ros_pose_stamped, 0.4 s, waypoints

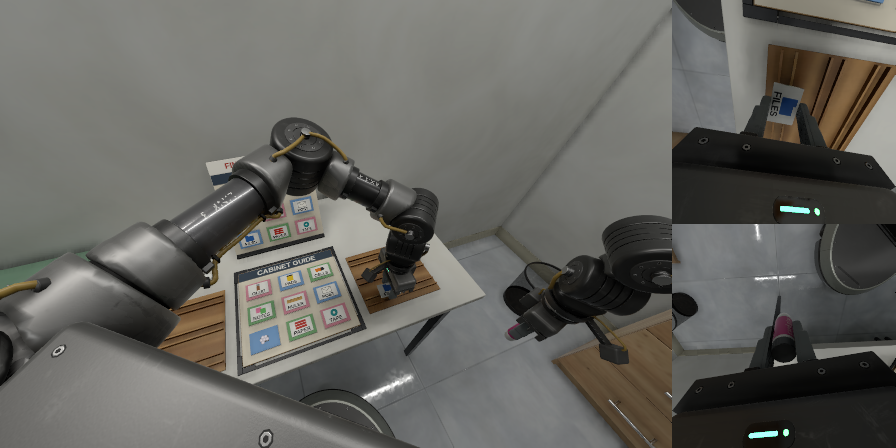R 410 -331 104, 0 0 -100, -71 71 1, 25. L 458 -38 57, 1 0 -100, 86 50 1, 37. Base. Head 16 47. Camera 127 21 639, 66 19 -73, 28 -96 0
right_pose: {position: {x: 0.4102, y: -0.3308, z: 0.1039}, orientation: {x: 0.383, y: -0.924, z: -0.003, w: 0.001}}
right_gripper: {position: 0.0248}
left_pose: {position: {x: 0.4579, y: -0.0377, z: 0.0573}, orientation: {x: 0.499, y: 0.867, z: 0.001, w: 0.004}}
left_gripper: {position: 0.0373}
base: {forward: 0.0000, left: 0.0000, turn_left: 0.000}
head: {pan: 0.281, tilt: 0.819}

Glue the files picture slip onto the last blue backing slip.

right_pose: {position: {x: 0.4102, y: -0.3306, z: 0.1039}, orientation: {x: 0.383, y: -0.924, z: -0.002, w: 0.001}}
right_gripper: {position: 0.0000}
left_pose: {position: {x: 0.3599, y: 0.1026, z: 0.0571}, orientation: {x: 0.548, y: 0.837, z: -0.001, w: -0.002}}
left_gripper: {position: 0.0343}
